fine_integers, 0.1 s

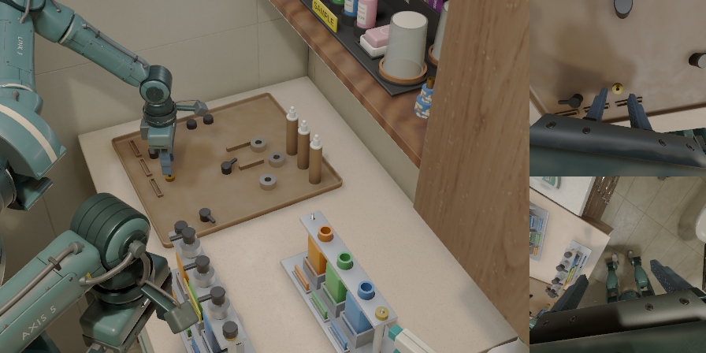R 416 -9 353, 0 0 -100, 0 -100 0, 110. L 83 590 52, 0 0 -100, 39 -92 0, 36. Base. Camera 750 -380 1063, -30 67 -67, 92 39 -2
41628,-918,35310,-31407,-1,1,11000,8327,59028,5189,30757,6315,25,3581,0,0,0

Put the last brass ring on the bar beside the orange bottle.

41630,-912,35314,-31407,-2,0,11000,8331,59018,3589,30813,6466,-3,3581,5,2,-3
